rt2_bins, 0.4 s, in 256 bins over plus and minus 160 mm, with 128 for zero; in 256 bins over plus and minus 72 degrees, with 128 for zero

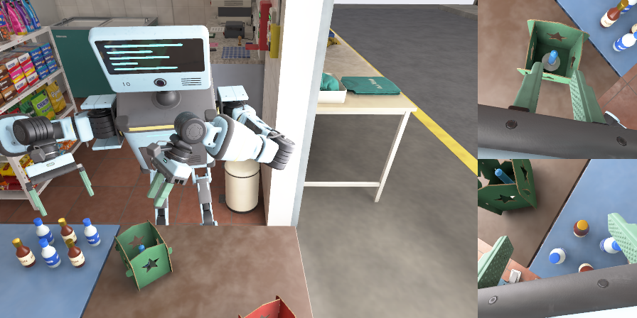R 479 -275 1036, 50 29 -82, 51 -86 0, 110. L 537 -33 1065, 28 -52 -81, -88 -47 -1, 32. Base. Camera 1163 79 1606, -81 14 -57, 17 99 0

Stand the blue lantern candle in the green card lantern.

1 128 128 128 128 128 128 0 128 128 128 128 128 128 181 128 128 128
